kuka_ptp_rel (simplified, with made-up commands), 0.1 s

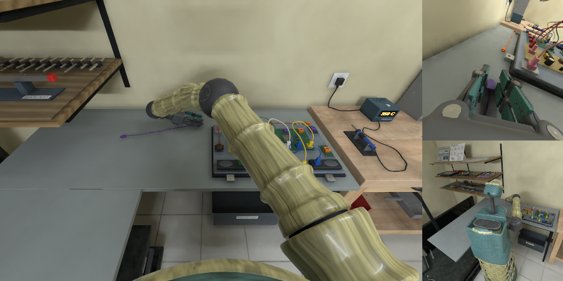R joints 98 -7 34 48 -89 -102 -45, 944 -125 890, 1 -91 -42, -100 -1 0, 24. Torso joints 632. Base. Head -12 42. Camera 132 -18 1487, 72 -16 -67, -21 -98 0

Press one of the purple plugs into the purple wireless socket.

PTP_REL {A1 0.04, A2 0.00, A3 0.01, A4 0.10, A5 0.02, A6 -0.02, A7 0.07}
GRIP(23.6)
